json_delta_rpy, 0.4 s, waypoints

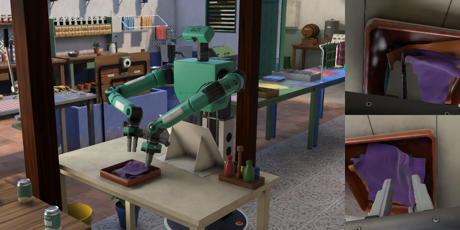R 625 -69 116, 28 13 -95, -96 4 -27, 29. L 638 62 60, 26 -8 -96, 96 -4 27, 3. Base. Camera 2280 1621 887, -74 -63 -24, -64 77 -1

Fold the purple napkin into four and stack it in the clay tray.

{"right": {"position": {"x": 31.9, "y": -30.8, "z": 21.1}, "rotation": {"roll": -0.2, "pitch": 3.2, "yaw": 6.9}}, "left": {"position": {"x": -0.4, "y": -0.2, "z": -0.8}, "grip": 0.05}}
